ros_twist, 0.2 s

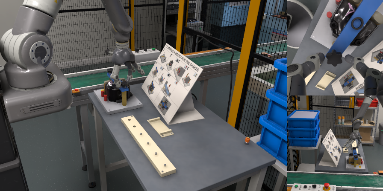R 483 226 951, 0 0 -100, 90 44 0, 49, tips 0 -38 176, 30 125 157, 0 34 178, -30 123 159. Camera -9 -848 1489, 44 77 -46, 87 -49 1

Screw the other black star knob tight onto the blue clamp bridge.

twist: {linear: {x: -0.001, y: -0.001, z: -0.002}, angular: {x: 0.00, y: 0.00, z: 0.00}}
gripper: {position: 0.049}
thumb: {thumb_x: 0.000, thumb_y: 0.001, thumb_z: -0.005}
index: {index_x: 0.000, index_y: 0.000, index_z: 0.000}
middle: {middle_x: 0.000, middle_y: 0.000, middle_z: 0.000}
ring: {ring_x: 0.000, ring_y: 0.000, ring_z: 0.000}
